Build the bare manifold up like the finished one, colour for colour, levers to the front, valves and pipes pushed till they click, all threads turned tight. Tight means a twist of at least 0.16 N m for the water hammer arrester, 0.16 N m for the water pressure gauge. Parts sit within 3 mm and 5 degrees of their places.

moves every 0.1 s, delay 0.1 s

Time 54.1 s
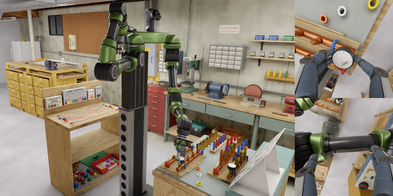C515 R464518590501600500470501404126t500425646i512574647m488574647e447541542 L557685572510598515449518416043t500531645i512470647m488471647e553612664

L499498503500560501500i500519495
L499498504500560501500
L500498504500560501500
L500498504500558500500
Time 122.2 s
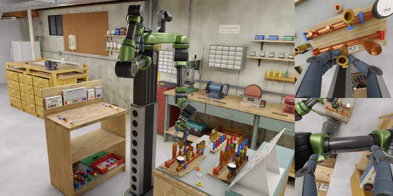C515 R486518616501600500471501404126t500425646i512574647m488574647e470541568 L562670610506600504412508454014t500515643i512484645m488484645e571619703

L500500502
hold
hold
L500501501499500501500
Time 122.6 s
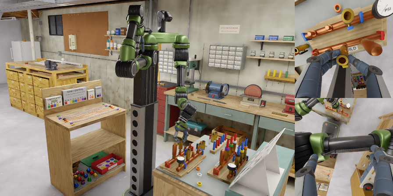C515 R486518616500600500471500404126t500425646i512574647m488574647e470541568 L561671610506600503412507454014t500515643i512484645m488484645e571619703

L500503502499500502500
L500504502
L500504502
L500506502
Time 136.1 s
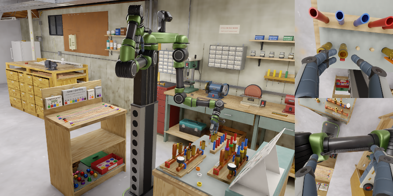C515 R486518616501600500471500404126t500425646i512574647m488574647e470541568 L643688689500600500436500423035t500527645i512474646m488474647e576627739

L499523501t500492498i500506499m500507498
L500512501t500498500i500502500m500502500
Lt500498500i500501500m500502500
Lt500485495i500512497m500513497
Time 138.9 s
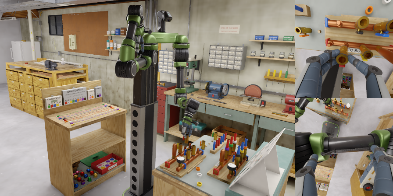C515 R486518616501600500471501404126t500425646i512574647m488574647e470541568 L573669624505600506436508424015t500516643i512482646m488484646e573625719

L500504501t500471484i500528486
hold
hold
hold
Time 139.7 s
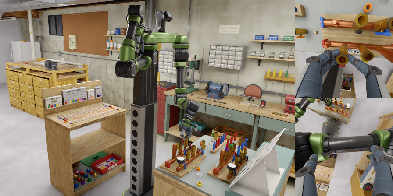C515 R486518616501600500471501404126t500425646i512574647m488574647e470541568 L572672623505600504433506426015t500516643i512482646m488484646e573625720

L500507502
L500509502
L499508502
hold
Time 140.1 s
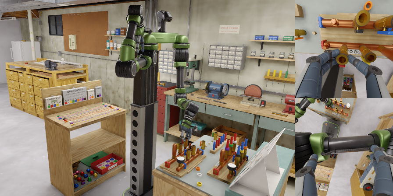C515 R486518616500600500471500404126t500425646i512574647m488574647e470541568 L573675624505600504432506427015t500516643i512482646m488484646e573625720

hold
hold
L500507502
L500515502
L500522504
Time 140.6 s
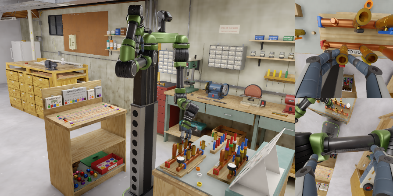C515 R486518616501600500471501404126t500425646i512574647m488574647e470541568 L572676624505600503432506427015t500516643i512482646m488484646e573625721

L500522505
L500520506
Lt500470483i500527489m500525489
L500506503
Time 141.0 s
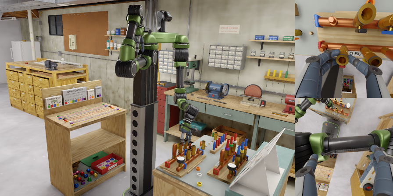C515 R486518617501600500471500404126t500425646i512574647m488574647e470541568 L572680624505600502432505427014t500515643i512482645m488485645e573625721

L501493500
L502491500
L502491500
hold
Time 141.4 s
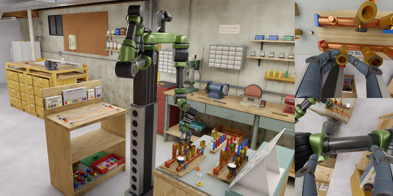C515 R486518615501600500471501404126t500425646i512574647m488574647e470541568 L572680624505600504432506427013t500515643i512482646m488487645e572626721

hold
L501493500
Lt500476488i500521491m500517492
L501494499t500491497i500507498m500506498
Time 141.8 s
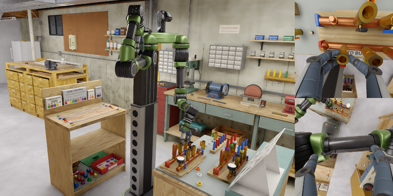C515 R486518616501600500471501404126t500425646i512574647m488574647e470541568 L572679624505600504432506427013t500516643i512482646m488488645e573626721

L501495499t500501500i500499500m500499500
Lt500502500i500498500m500498500
L501493500t500503499i500497499m500497499
L501482500t500503499i500496499m500497499
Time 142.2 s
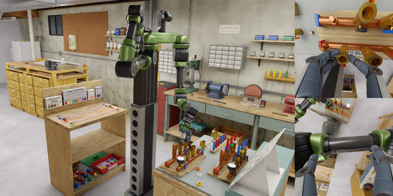C515 R486518616501600500471500404126t500425646i512574647m488574647e470541568 L572679624504600504432506427018t500518644i512480647m488485646e573625721

L503472502t500508501i500494500m500490500
L513467513499499501500t500508501m500489500
L525471527499498501500t500505502m500491501
L535484540500497501500t500502501m500497500
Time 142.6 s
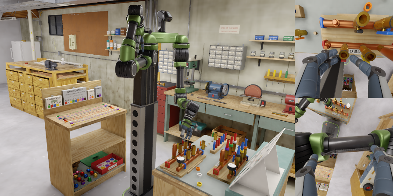C515 R486518616500600500471501404126t500425646i512574647m488574647e470541568 L574671624504600503432505427031t500525644i512475646m488477646e573625721

L541496546500497500500
L543504548500497500500m500501500
L544507548500497500500
L543508547500497500500
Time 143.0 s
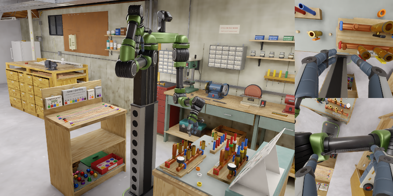C515 R486518616501600500471500404126t500425646i512574647m488574647e470541568 L588668638503600502435504424036t500527645i512474646m488473646e573627732

L544508547500497500500
L544507546
L544507547500497500500
L543507548500497500500
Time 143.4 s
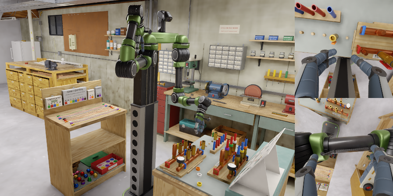C515 R486518616501600500471501404126t500425646i512574647m488574647e470541568 L604671654502600502437503422036t500527645i512474646m488474646e571628741

L543508548500497501500
L544508548500497500500
L544508547500497500500
L544508547500497500500
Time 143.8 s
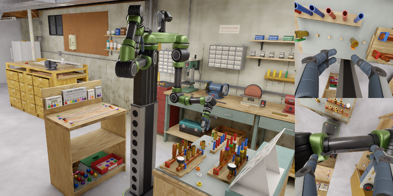C515 R486518616501600500471500404126t500425646i512574647m488574647e470541568 L620673669501600501440501420035t500527645i512474646m488474646e569628743

L544508547500497500500
L544508547500497500500
L544508547500497500500
L543512546500497500500
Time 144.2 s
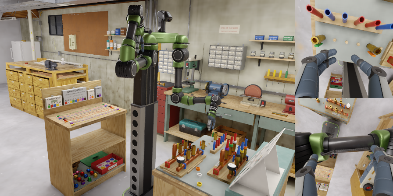C515 R486518616501600500471501404126t500425646i512574647m488574647e470541568 L636676685501600500443500418035t500527645i512474646m488474646e570628741

L540518543
L530525532500498500500
L518528520
L507523509
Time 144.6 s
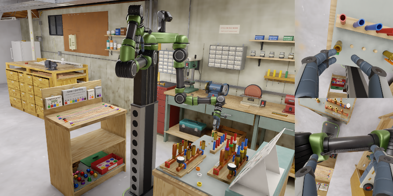C515 R486518616501600500471500404126t500425646i512574647m488574647e470541568 L650682698500600499445499416035t500527645i512474646m488474646e577627739

L503513504
hold
L500501501500499500500
hold
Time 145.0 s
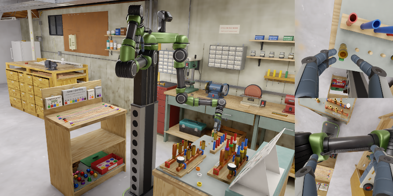C515 R486518616501600500471501404126t500425646i512574647m488574647e470541568 L652688700500600500446500416035t500527645i512474646m488474646e579627739

hold
hold
L499513501t500492500i500508500m500508500
L499524501501501499500t500497500i500502500m500502500
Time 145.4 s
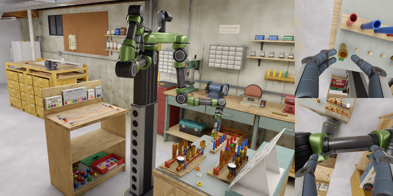C515 R486518616500600500471500404126t500425646i512574647m488574647e470541568 L652688700500600500447500415035t500527645i512474646m488474646e579627739

L499523501t500486495i500511497m500511497
L500512501t500496500i500505500m500504500
hold
Lt500498500i500502500m500502500
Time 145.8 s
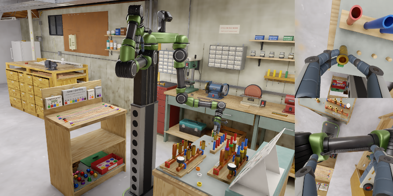C515 R486518616501600500471500404126t500425646i512574647m488574647e470541568 L652695700500600501446501416020t500518644i512481646m488481646e579627739

Lt500483492i500512495m500513495
L499498501t500472484i500521490m500522490
L499486500t500475486i500519491m500520491
L498471496t500475487i500521491m500522491
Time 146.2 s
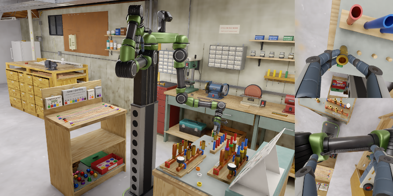C515 R486518616500600500471500404126t500425646i512574647m488574647e470541568 L652695700501600501446501416015t500515643i512483645m488482645e579627739

L491462481t500474486i500524490m500525490
L484462465t500472485i500525489m500526489
L477469451501500500500
L475477443
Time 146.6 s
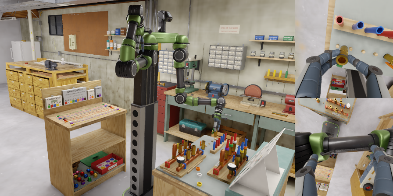C515 R486518616500600500471500404126t500425646i512574647m488574647e470541568 L648683693501600501446501416015t500515642i512483645m488483646e577627739

L473482440501499499500
L474484440501499499500
L473485440
L474485440500500500500
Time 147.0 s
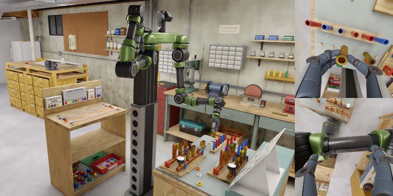C515 R486518616500600500471500404126t500425646i512574647m488574647e470541568 L638677672502600503447504416014t500515642i512483645m488482646e577627737

L473485440500500500500
L473484440500500499500
L473484440501500499500
L474484442
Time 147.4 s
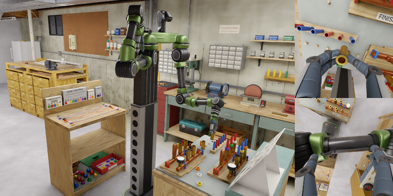C515 R486518616500600500471500404126t500425646i512574647m488574647e470541568 L628672651503600504447505416014t500514642i512483645m488482646e580626730

L477486449
L482489460500500500500
L489493477
L495496491
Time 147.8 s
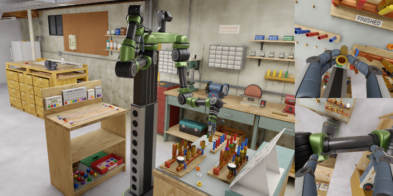C515 R486518616500600500471501404126t500425646i512574647m488574647e470541568 L620667633503600506447507416014t500514642i512483645m488482646e584624720

hold
hold
L500499502t500473486m500526488
hold
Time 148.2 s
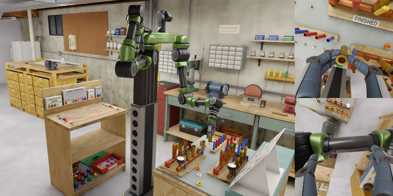C515 R486518616500600500471500404126t500425646i512574647m488574647e470541568 L619667632503600506447507416014t500514642i512483645m488482646e584624718

B498493500
B494480500
B489466500
B486458499
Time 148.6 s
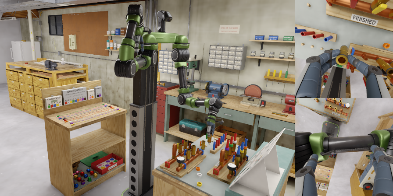C515 R484518615500600500471500404126t500425646i512574647m488574647e467541566 L617667630503600505447506416015t500515642i512483645m488483646e581624716

B485454499
B486455499
B488462500
B492475500
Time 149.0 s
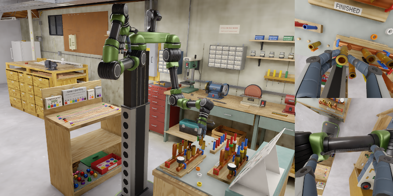C515 R463519602501600501470501404126t500425646i512574647m488574647e450541556 L597667618504600506446507416015t500515642i512483645m488483646e565624706

B497490500
hold
hold
hold
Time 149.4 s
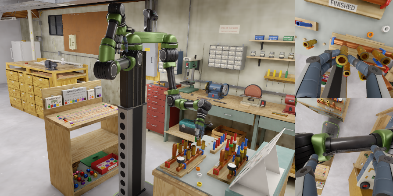C515 R462518601500600500471500404126t500425646i512574647m488574647e446540551 L595667616503600506447506416015t500515642i512483645m488483646e559624702

Lt500474486i500525488m500527487
hold
hold
hold
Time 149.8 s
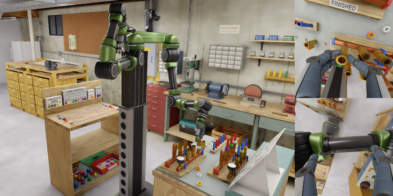C515 R461518600501600500470501404126t500425646i512574647m488574647e444541552 L594667616503600505446506416015t500515642i512483645m488483646e560624702

hold
hold
hold
hold
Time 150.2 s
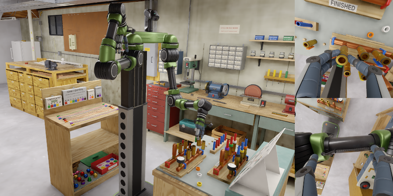C515 R462518600500600500470500404126t500425646i512574647m488574647e445541552 L595667616503600506446506416015t500515642i512483645m488483646e559624702

L498505500
L498510500
L499512500
L500508501
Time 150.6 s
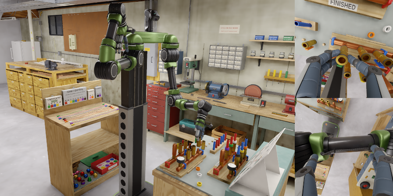C515 R461518600501600500470501404126t500425646i512574647m488574647e445541552 L594669616503600506446507416015t500515642i512483645m488483646e559624702

hold
L501500503499500500500
L500499502
hold
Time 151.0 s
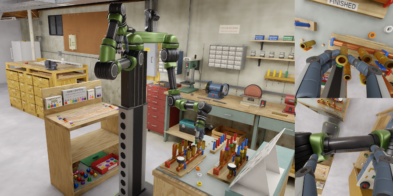C515 R462518600500600500470500404126t500425646i512574647m488574647e445541552 L595671616503600505446506416015t500515642i512483645m488483646e559624703

hold
hold
hold
hold
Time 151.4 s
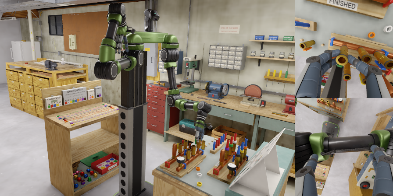C515 R461518600501600500470501404126t500425646i512574647m488574647e445541552 L594671616503600505446506416015t500515642i512483645m488483646e559624703

R501499503 L500499501
hold
hold
hold
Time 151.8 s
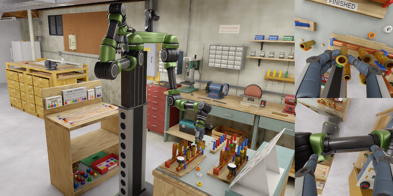C515 R462518600500600500470500404126t500425646i512574647m488574647e445541552 L594671616503600505446506416015t500515642i512483645m488483646e559624703

L500500502501496500500
L500502502502492501500
L501504502502492501500
L500504501
L500507501
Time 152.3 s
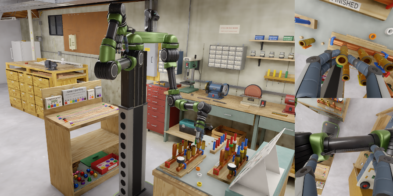C515 R461518600501600500470501404126t500425646i512574647m488574647e445541552 L594672616502600507452507413015t500515642i512483645m488483646e559624703

L500509502
L500508502
Lt500474487m500527486
hold
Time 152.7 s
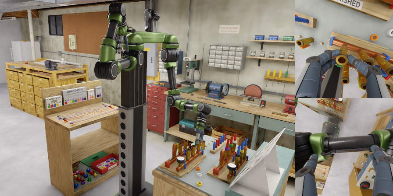C515 R462518600500600500470500404126t500425646i512574647m488574647e445541552 L595675616502600507453508412015t500515642i512483645m488483646e559624703

hold
L499507502
L499515502
L498522504
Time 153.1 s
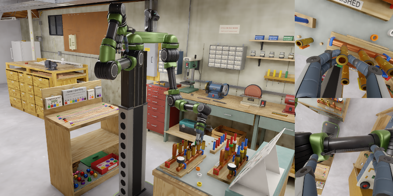C515 R462518600501600500470500404126t500425646i512574647m488574647e445541552 L595676616502600507453507412015t500515643i512484645m488483645e559624703

L498522505
L498520506
L498518506t500472484i500524490m500524490
L498506503
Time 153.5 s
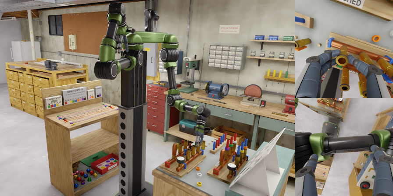C515 R461518601501600500470500404126t500425646i512574647m488574647e445541552 L595680616503600506453507412014t500515642i512484644m488483644e559624703

L499495501
L500493501
hold
L499494502
